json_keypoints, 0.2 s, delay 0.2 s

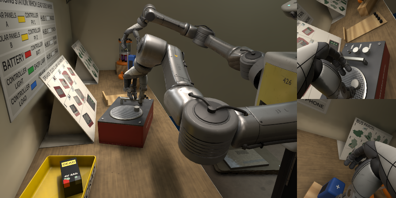R 635 -684 1095, 1 2 -100, 92 -38 0, 70, tips 12 8 134, 25 94 136, 7 94 135, -11 94 132. L 605 -124 974, 0 0 -100, -53 85 -1, 34, tips 14 -26 134, 26 -76 135, 7 -76 135, -11 -43 71. Base. Camera 615 645 1271, -7 -93 -36, -100 6 2
{"right": {"points": [633.9, -686.5, 1214.5, 593.7, -666.4, 1094.4, 677.2, -700.8, 1094.7], "thumb": [11.5, 7.6, 133.8], "index": [24.5, 93.9, 135.5], "middle": [6.8, 94.3, 135.3], "ring": [-11.4, 94.0, 131.6]}, "left": {"points": [605.1, -123.0, 1094.3, 591.1, -100.6, 974.2, 619.6, -146.5, 974.5], "thumb": [14.5, -25.5, 134.0], "index": [25.7, -75.8, 135.2], "middle": [6.9, -75.6, 135.1], "ring": [-10.6, -43.5, 70.9]}, "base": [0.0, 0.0, 0.000]}

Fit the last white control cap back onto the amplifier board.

{"right": {"points": [633.9, -686.6, 1214.4, 593.7, -666.5, 1094.3, 677.2, -700.9, 1094.6], "thumb": [11.7, 7.4, 133.8], "index": [24.6, 94.6, 135.5], "middle": [6.8, 94.2, 135.4], "ring": [-11.2, 93.9, 131.5]}, "left": {"points": [605.1, -122.3, 1082.3, 591.1, -98.3, 962.5, 619.2, -144.6, 962.2], "thumb": [14.7, -24.9, 133.9], "index": [25.4, -76.2, 135.2], "middle": [6.1, -75.2, 135.1], "ring": [-10.6, -43.3, 70.9]}}
